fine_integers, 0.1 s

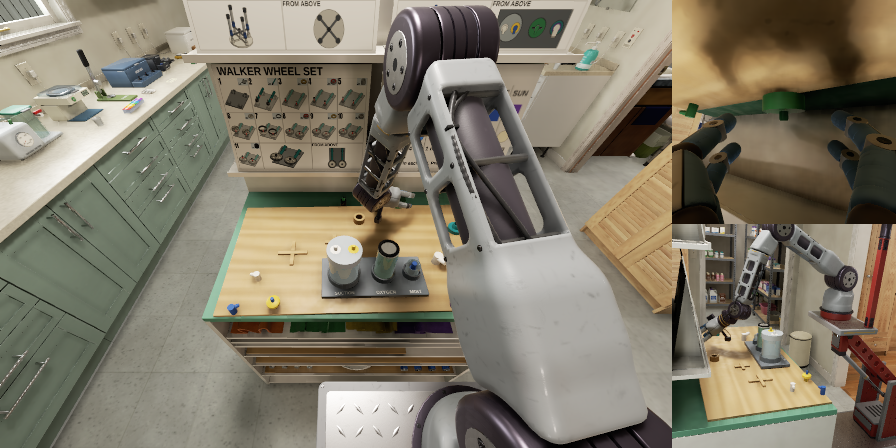R 884 -18 72, 65 -45 -61, 48 87 -13, 101, tips 18 -59 147, 18 59 147, -18 58 147, -18 -59 146. Base. Head 0 47. Camera 207 190 657, 68 0 -73, 0 -100 0
88392,-1766,7234,4980,21986,-4185,10126,1821,-5865,14669,1842,5861,14703,-1842,5829,14678,-1842,-5874,14639,0,0,0,15,8219

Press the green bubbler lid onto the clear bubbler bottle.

89395,-2460,6132,4992,21994,-4119,10185,1817,-5876,14667,1842,5889,14698,-1842,5856,14674,-1842,-5848,14643,6,0,0,15,8217
